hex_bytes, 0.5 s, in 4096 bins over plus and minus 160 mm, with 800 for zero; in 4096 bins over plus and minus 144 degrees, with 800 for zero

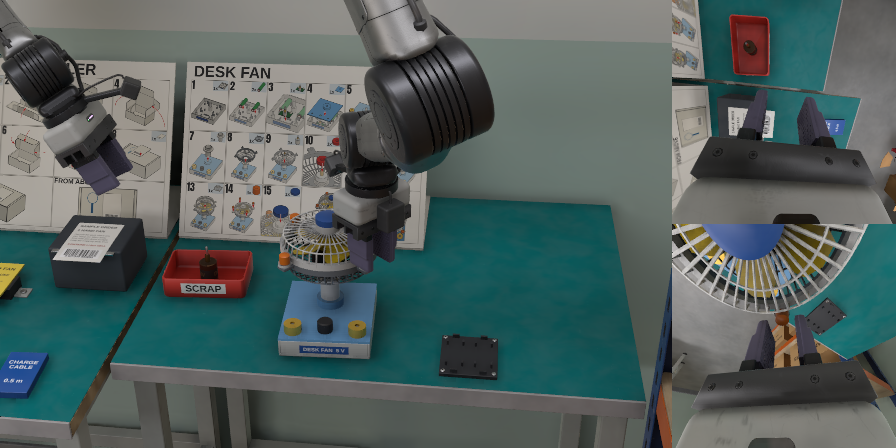R 31 713 1173, 0 100 0, 77 0 64, 28. L -337 641 1288, 47 88 -6, -20 4 -98, 40. Base. Camera 873, -1 49 87, 100 3 0

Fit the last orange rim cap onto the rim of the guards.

48A79149F8008008005CE800800800800800800942800800800
